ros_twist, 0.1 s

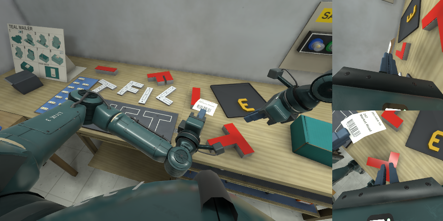R 478 -173 156, 26 39 -88, 83 -56 0, 10. L 463 -16 148, 97 -23 -7, -7 2 -100, 0. Base. Head 15 46. Camera 107 22 508, 67 18 -72, 26 -97 0

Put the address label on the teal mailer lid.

right_twist: {linear: {x: 0.000, y: 0.000, z: 0.000}, angular: {x: 0.00, y: 0.00, z: 0.00}}
right_gripper: {position: 0.010}
left_twist: {linear: {x: 0.000, y: 0.000, z: 0.000}, angular: {x: 0.00, y: 0.00, z: 0.00}}
left_gripper: {position: 0.000}
cmd_vel: {linear: {x: 0.000, y: -0.178}, angular: {z: 0.00}}
head: {pan: 0.00, tilt: 0.00}
